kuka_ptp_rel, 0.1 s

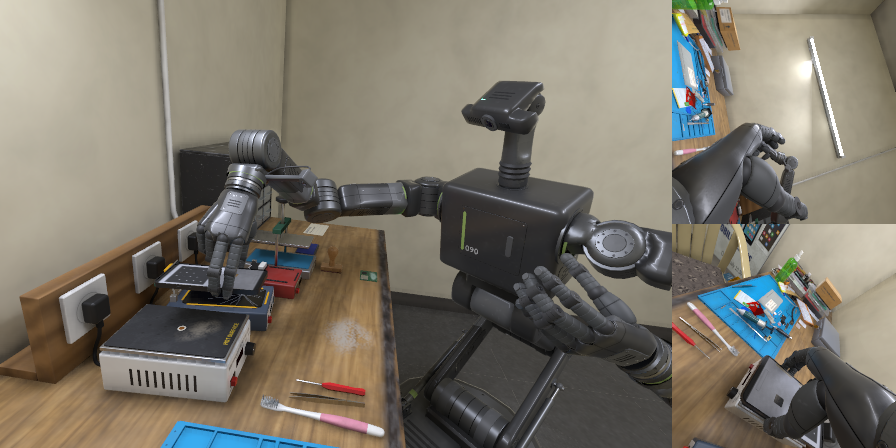R joints 99 21 -49 60 69 -83 -20, 708 -140 166, 9 -9 -99, 66 75 -1, 70, tips 15 5 125, 24 89 125, 6 89 125, -10 42 56, -22 42 51. L joints 40 94 -48 133 72 46 118, 420 221 266, 0 -82 57, -100 0 0, 89, tips 15 5 125, 21 -99 126, 4 -99 125, -13 -99 122, -27 -96 107. Torso joints 130. Camera 905 340 431, -62 -72 -31, -78 62 9

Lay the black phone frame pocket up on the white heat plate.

R: PTP_REL {A1 0.11, A2 -1.43, A3 -0.11, A4 -3.67, A5 -0.29, A6 1.44, A7 -2.16}
R: GRIP(55.0)
L: GRIP(89.6)
